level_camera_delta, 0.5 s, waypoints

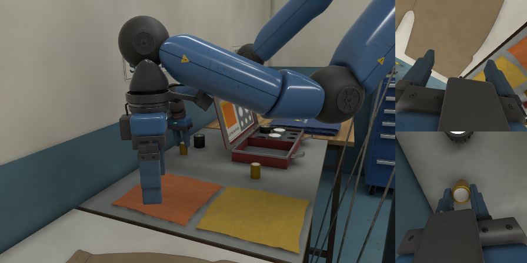R -73 409 1222, 10 98 18, 86 0 -51, 33. L -78 224 474, 0 100 0, -6 0 100, 94. Base. Camera 457, -1 28 96, 100 3 0

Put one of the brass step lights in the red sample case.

R507454469499493499494 L500500500 B500500500
